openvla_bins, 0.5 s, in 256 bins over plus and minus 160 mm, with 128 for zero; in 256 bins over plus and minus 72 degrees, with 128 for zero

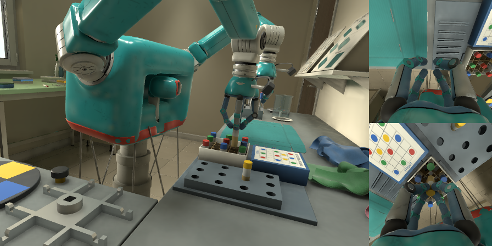R 140 5 608, -8 97 22, -95 -15 29, 12, tips 0 -11 122, 12 0 122, 0 14 122, -14 0 123. L 266 -84 812, -10 97 22, 47 24 -85, 21, tips 0 17 123, 17 0 123, 0 -17 123, -17 0 123. Base. Camera 250, 8 -97 -22

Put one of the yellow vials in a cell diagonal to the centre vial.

126 154 133 131 128 130 0 128 128 128 128 128 128 128 128 128 128 128 128 128 128 128 128 128 128 42 128 128 128 128 128 128 128 128 128 128 128 128 128 128 128
